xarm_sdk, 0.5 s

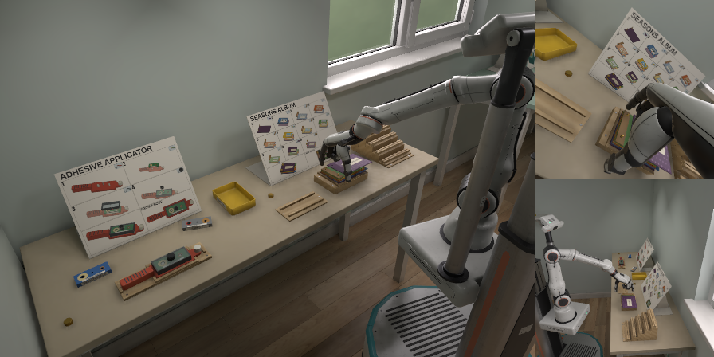R 471 301 93, 2 1 -100, 96 29 2, 86, tips 21 -7 176, 22 139 178, 9 62 106, -14 57 94, -30 55 85. Base. Camera -716 944 924, 80 -25 -54, -32 -95 -4
arm.set_servo_cartesian([470.5, 301.2, 93.5, 178.6, 0.1, 106.6])
arm.set_gripper_position(537)
arm.move_thumb(21.3, -6.9, 176.4)
arm.move_index(21.7, 139.2, 177.5)
arm.move_middle(8.6, 62.0, 105.7)
arm.move_ring(-13.7, 57.0, 93.8)
arm.move_little(-30.3, 55.5, 84.8)
base.move(0.0, 0.0, 0.0)

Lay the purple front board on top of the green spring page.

arm.set_servo_cartesian([511.2, 252.7, 98.1, 178.7, 0.1, 107.1])
arm.move_thumb(21.5, -6.8, 176.2)
arm.move_middle(8.6, 61.9, 104.9)
arm.move_little(-30.1, 55.5, 84.9)
base.move(0.0, -0.1, 0.0)
